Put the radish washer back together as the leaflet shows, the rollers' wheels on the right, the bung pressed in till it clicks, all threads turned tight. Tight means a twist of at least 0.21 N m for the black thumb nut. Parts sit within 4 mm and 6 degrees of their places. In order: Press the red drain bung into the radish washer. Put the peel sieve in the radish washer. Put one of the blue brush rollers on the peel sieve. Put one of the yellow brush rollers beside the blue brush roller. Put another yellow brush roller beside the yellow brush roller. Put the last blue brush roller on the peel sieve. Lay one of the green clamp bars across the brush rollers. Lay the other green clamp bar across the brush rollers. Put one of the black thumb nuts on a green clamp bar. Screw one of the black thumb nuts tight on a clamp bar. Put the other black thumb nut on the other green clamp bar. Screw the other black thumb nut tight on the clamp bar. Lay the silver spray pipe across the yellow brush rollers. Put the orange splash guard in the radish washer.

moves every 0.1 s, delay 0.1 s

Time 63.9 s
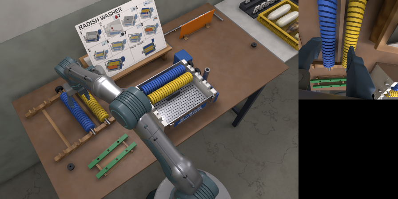C559 R419771407509599507582488555068e483680343

R472497490503493498500
R483497492501495499500
R492498496
hold
R502499499501500500500
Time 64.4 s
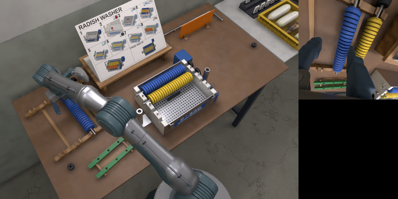C559 R404771402513599511574483565068e473689341

R502498499
hold
hold
hold
R503499500
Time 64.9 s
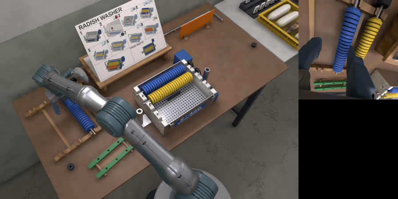C559 R404771402513598512574482565068e473689341

hold
R503498500
R502498500
hold
hold
B501497500
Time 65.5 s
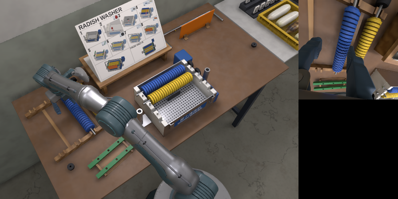C559 R405771402513598512574482565068e474689341

B503485500
B505469500
B507457500
B508452500
B507455500
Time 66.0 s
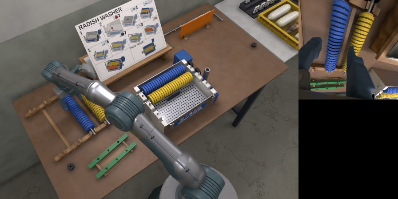C559 R414771409513598512574482564068e483688348

B505466500
R499499498500500500500 B503483499
hold
hold
hold
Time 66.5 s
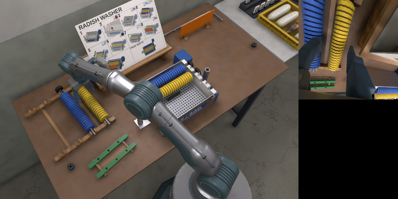C559 R426771418513599512575483564068e495689357

R503498500
hold
hold
hold
R503507500
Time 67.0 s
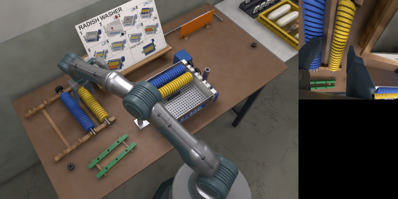C559 R426771418513598512575483564068e494689357

R504516500
R504521500
R504521501
R504519501
R503517500
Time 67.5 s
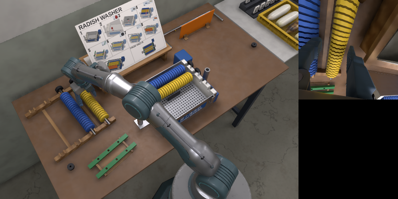C559 R427780418513598512574483564068e494690358

R501513499
R500509499
R501504499
R501500499
hold
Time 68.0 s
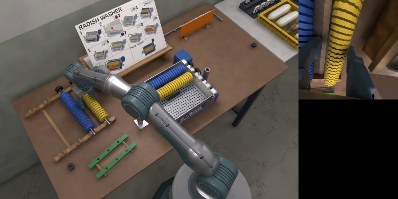C559 R427786418513598512575483564068e493693359

hold
hold
R501498499500500500460
R501498499500500500460
R501499500500500500460
R502499500500500500460
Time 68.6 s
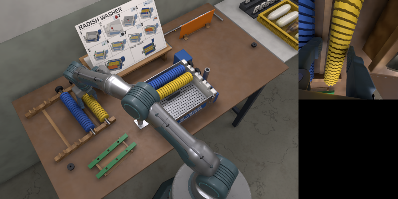C559 R427786418513598512575483564060e493693358

R502499500500500500490
R502499500500500500490
R502497500500500500490
R502489500
R502479499
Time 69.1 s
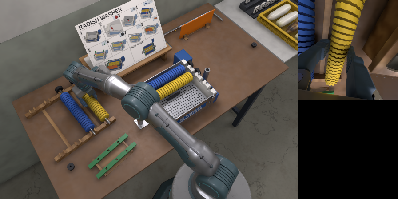C559 R427786418513598512574482564050e493693359

R503470496
R506466491500499501500
R514459484500497503500
R524454477500496504500
R535452474500497505500
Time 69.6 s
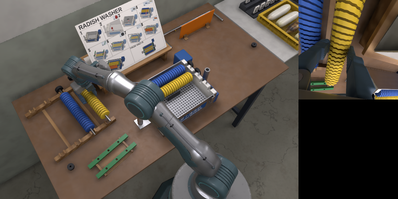C559 R430772415512599512573483566050e498683354

R542456476499500505500
R549462479499503505500
R554468482499506506500
R558474486499509507500
R561478490498513508500
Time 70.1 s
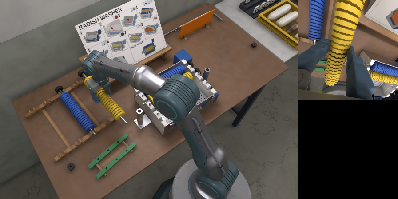C559 R452751404501599512576491565050e523657340

R563484494498517508500
R564488497498521509500
R564491500498525510500
R564494503499528510500
R564497507499532511500
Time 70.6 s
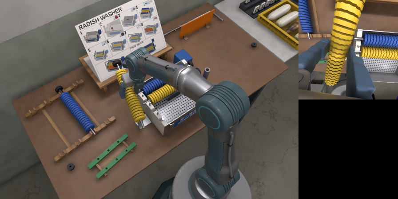C559 R485744402487599511593508535050e550645326

R563499509499536512500
R563501510499538513500
R562503511499539513500
R560506510499540513500
R556509508499540513500
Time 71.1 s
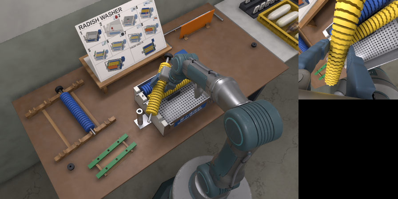C559 R519745407474594522590531471050e563643312

R548515505500535511500
R538520503501527509500
R522520501501517505500
R510516500500508502500
R503509500
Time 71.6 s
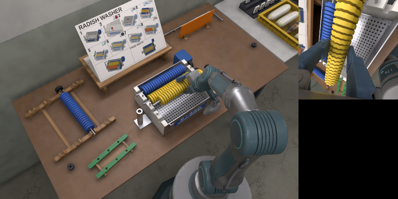C559 R541754410473589537554546429050e565642308

hold
hold
hold
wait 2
R498498499
hold
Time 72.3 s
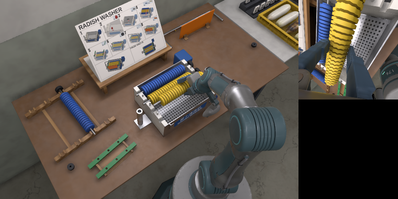C559 R542756410474589537552545428050e564642310

hold
R500497498501500501500
hold
R500499498
R497507497
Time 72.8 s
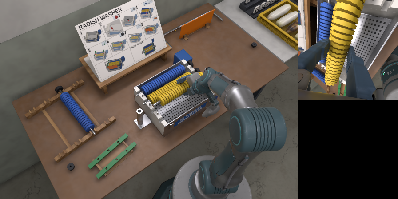C559 R542756410473589537552546428050e564642309

R494514495
R494517495
R496516496
R497515497
R499513498
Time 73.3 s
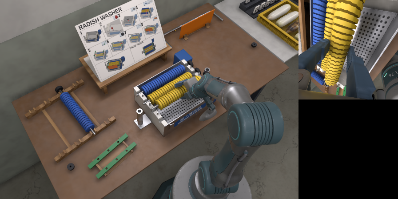C559 R540764409473589537552546428050e564643314

R500512498
R500510499
R499506500
hold
hold
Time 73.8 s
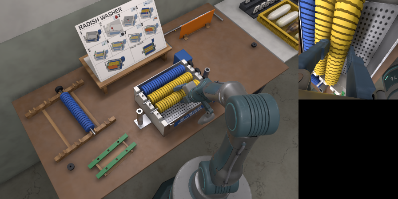C559 R539770408473589537552546428050e563643320

hold
R500499500500500500510
R500499500500500500507
hold
hold
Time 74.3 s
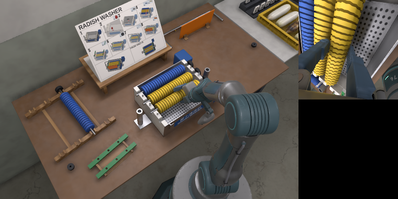C559 R539771408473589537552545428055e563643321

hold
hold
R500498499
hold
R502494496
R504486493
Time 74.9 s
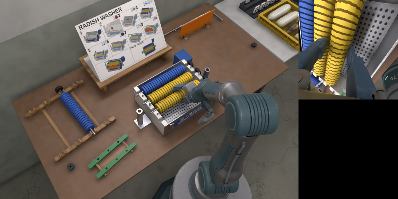C559 R539771408473589537552545428057e563643320

R506479490
R507477489
R502478491500498500500
R494479494500494499500
R478479497500487498500
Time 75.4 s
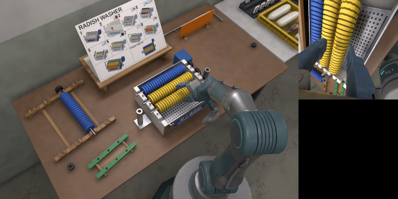C559 R541760404473589537553546429057e565642308

R461477498499478496500
R448478499499471494511
R441481499499467492500
R438487498499467492500
R437493499498468492500
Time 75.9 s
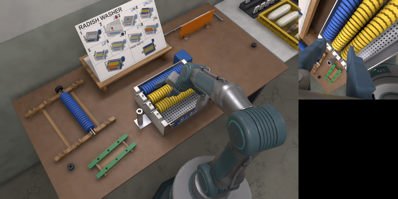C559 R517750403470593522585537461065e564642310

R437499500498470492500
R437504502499472492500
R437508504499475493500
R438511505499478494500
R439514506499480495500
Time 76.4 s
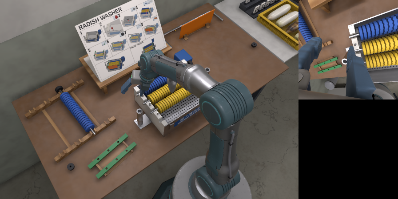C559 R484751404479598505598521508068e550646329

R440516506499482495500
R440517507499483495500
R440518507500484496500
R440519505500485496500
R441519504500486496500
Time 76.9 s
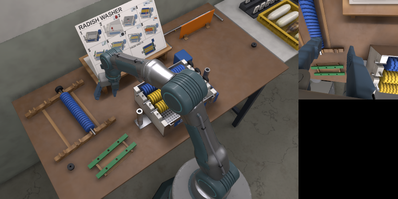C559 R452760407489599499592510538068e526658346

R440518502501487497500
R441517500501487497500
R445514498501487497500
R453511496502489498500
R464506495502492499500
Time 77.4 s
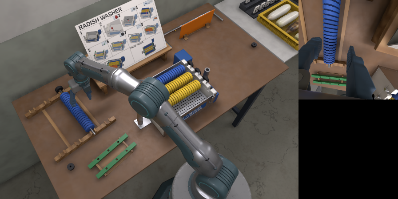C559 R421770407498600498580502559068e500681355

R476503496501494499500
R486502497
hold
hold
hold
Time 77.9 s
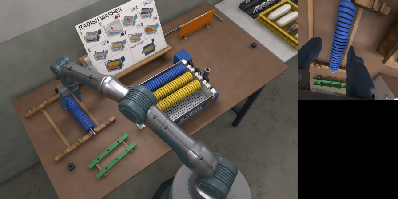C559 R411772406500600500576500565068e491692355

hold
hold
hold
R503498500
hold
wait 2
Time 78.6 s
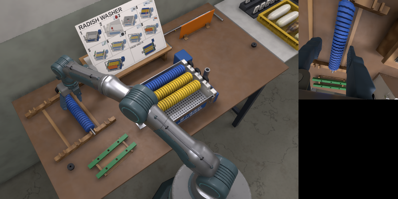C559 R412771406500600500576501565068e491692355

R501508498501499500500
R501517497
R500522497
R501522498
R500520498
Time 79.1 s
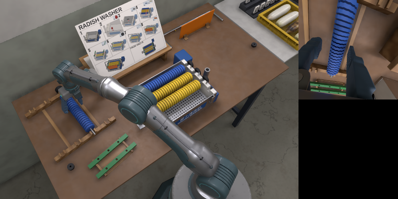C559 R411779405500600500575500566068e490693355

R500517498
R500513497
R500509498
R500503498
hold
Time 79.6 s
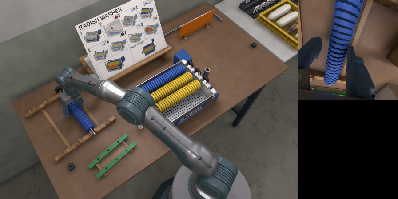C559 R411787404500600500575500566068e489695355

hold
hold
R501498500500500500460
R501499500500500500460
R501499500500500500460
R502498499500500500460
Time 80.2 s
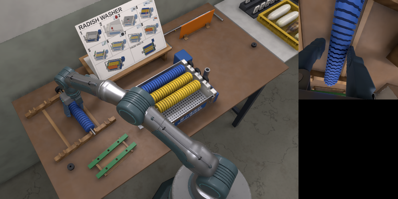C559 R410788404500600500575500566051e489696355

R502498499500500500490
R502498499500500500490
R501496500500500500490
R501488500
R502478500
R505470499500500500500
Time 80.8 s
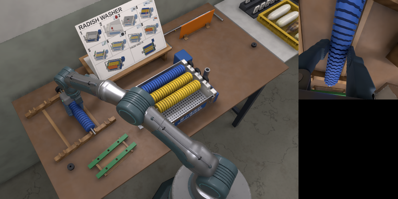C559 R410786404501600500575499566050e489696355

R512466499501500499500
R527462498502500497500
R542459496503500495500
R552459493503501494500
R555461490504502494500
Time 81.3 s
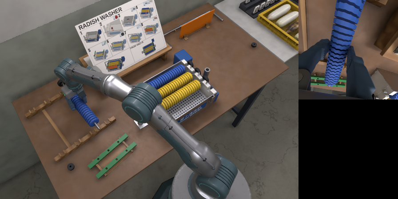C559 R421769404504600504575494566050e497682351

R556463489504504495500
R557465489504506496500
R559469490504508497500
R560471492504511499500
R561474494504515500500
